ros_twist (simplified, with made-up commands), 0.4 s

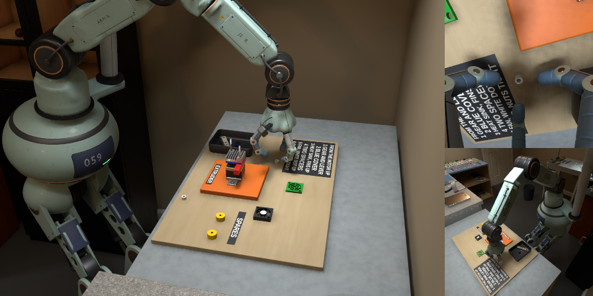R 494 280 36, 1 0 -100, -92 39 -1, 52, tips 0 -34 136, 30 17 136, -30 17 135. Base. Camera 1110 -698 717, -56 67 -49, 78 63 -3

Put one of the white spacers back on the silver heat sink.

twist: {linear: {x: 0.000, y: 0.000, z: -0.025}, angular: {x: 0.00, y: 0.00, z: 0.00}}
gripper: {position: 0.026}
thumb: {thumb_x: 0.000, thumb_y: 0.015, thumb_z: -0.004}
index: {index_x: -0.021, index_y: -0.011, index_z: -0.003}
middle: {middle_x: 0.021, middle_y: -0.011, middle_z: -0.003}
cmd_vel: {linear: {x: 0.000, y: 0.000}, angular: {z: 0.000}}
